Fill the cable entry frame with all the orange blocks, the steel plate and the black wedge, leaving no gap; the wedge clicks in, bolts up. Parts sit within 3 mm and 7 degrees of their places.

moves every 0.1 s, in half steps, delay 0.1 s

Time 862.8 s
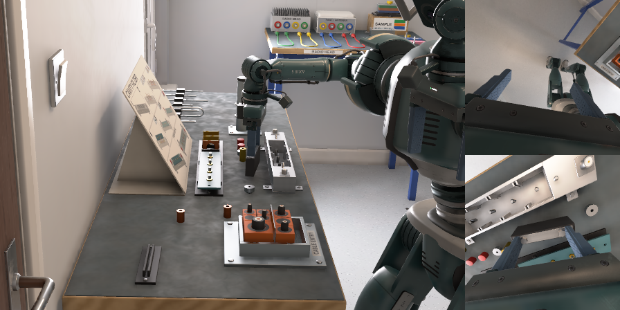C520 R517652690500600500483500401081e588604716 L579588494499600499464500593110e649546471

R502416438502496500500e457454505
R501440415502494498500e445456504
R500466399500494500500
R503486391498494500500
R505496389498494500500
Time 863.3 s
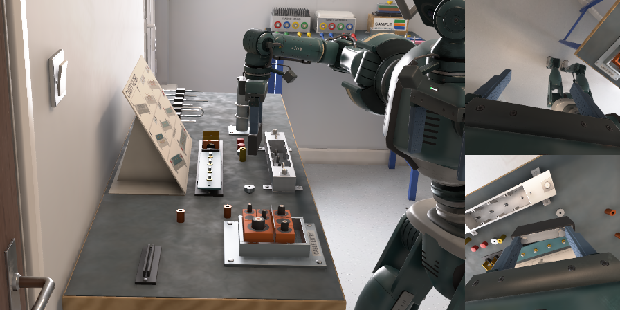C520 R517633672500600501486501401081e576594716 L579588494499600499464500593110e649546471

R505500389498494500500
R509500388500494500500
R515498389500494500500
R519498390498494500500
R523500392498494500500
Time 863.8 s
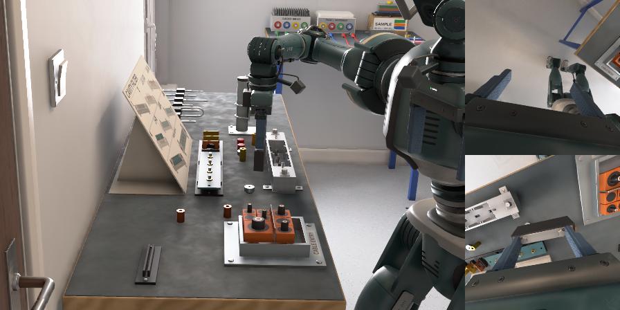C520 R520633642500600501492501400081e552587710 L579588494499600499464500593110e649546471

R529500393e402468428
R533498394500496502500
R537498394500494502500
R541500395498494500500
R540500397498494500500
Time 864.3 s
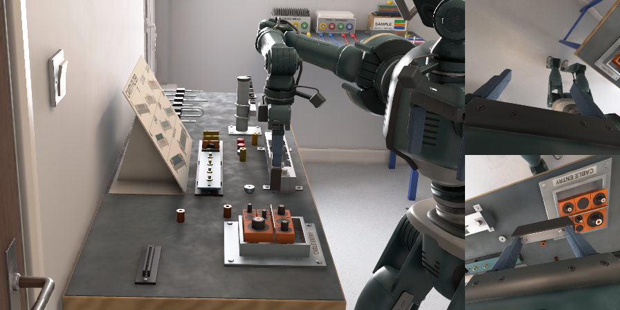C520 R527633617499600501496501400081e525579689 L579588494499600499464500593110e649546471

R539506403498494500500e441480384
R537522409498494500500e453492387
R527538431e467508412
R514544464e484516449
R504536488
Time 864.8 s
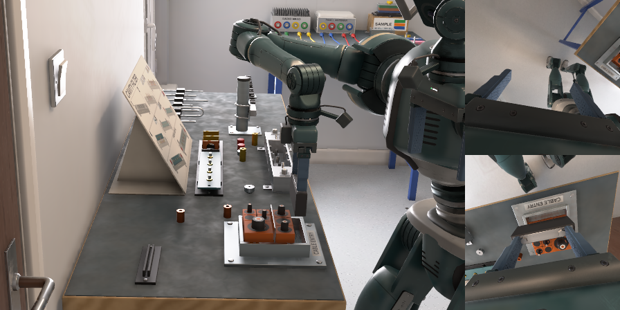C520 R538636591500600500502500400081e511576659 L579588494499600499464500593110e649546471

hold
hold
hold
R500514500
R502528502
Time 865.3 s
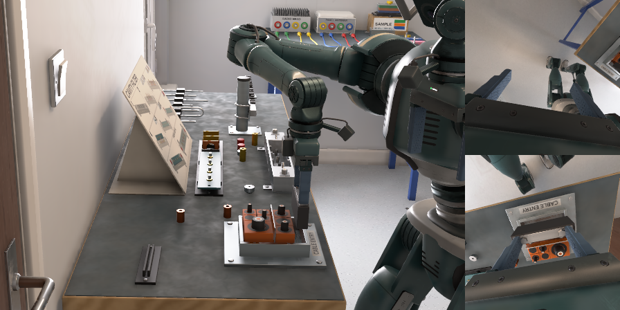C520 R539642588500600500501500400081e510578657 L579588494499600499464500593110e649546471

R500532502500498500500
R496528499
R496524499
R500520500
R500512500
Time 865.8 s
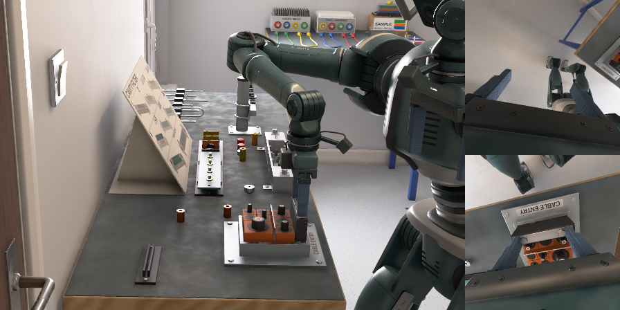C520 R539650588500600500502500400081e509583657 L579588494499600499464500593110e649546471

hold
hold
hold
R502514500
R502530500
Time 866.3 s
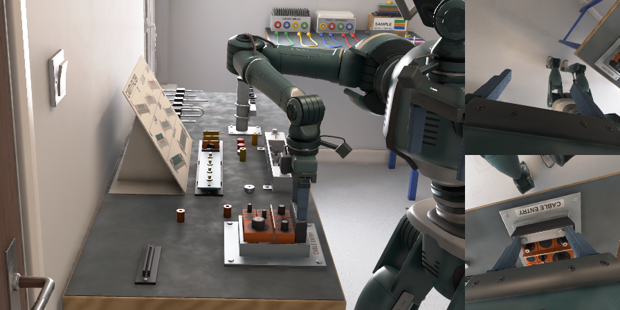C520 R538651588500600500502500400081e509584657 L579588494499600499464500593110e649546471

R502532500
R502524500
R502520500
R502520500
R502522500
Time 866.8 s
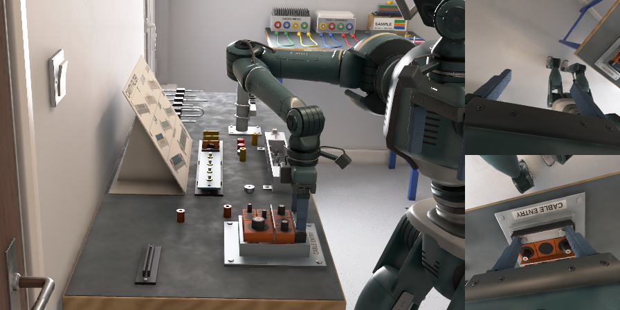C520 R538657588499600500502500400081e509587656 L579588494499600499464500593110e649546471

hold
hold
hold
R502508500
R500498500500500500500
R500496500
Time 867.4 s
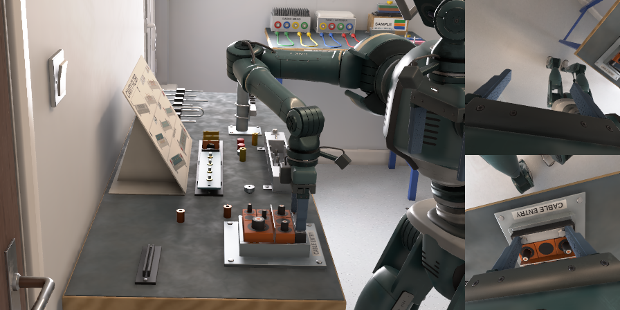C520 R538657588499600500502500400081e509588656 L579588494499600499464500593110e649547471

hold
hold
hold
R500496500500500500510
R500496500500500500506
hold
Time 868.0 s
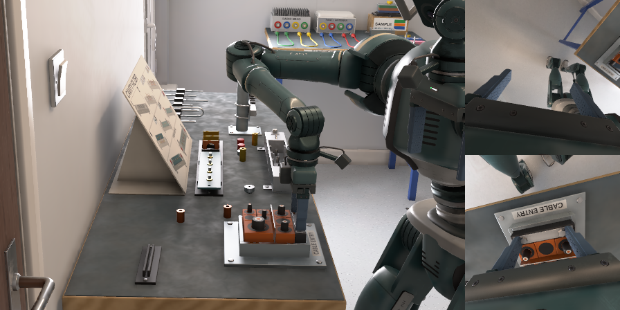C520 R538657588499600500502500400085e509588656 L579588494499600499464500593110e649546471

hold
R500498500
R500480500
R498458502500500500504e504470503
R491436509
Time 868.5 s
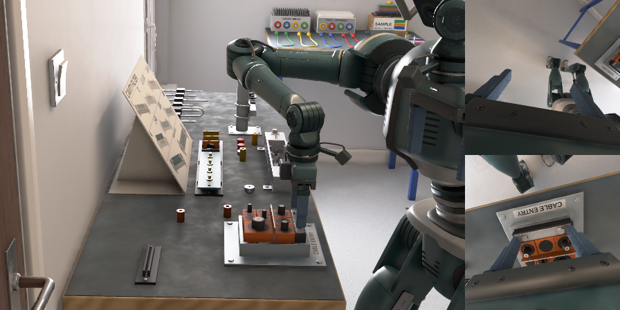C520 R538655588499600500502500400087e509586656 L579588494499600499464500593110e649546471

R483422518500500500507
R474420526
R469426530
R472442524
R481462517
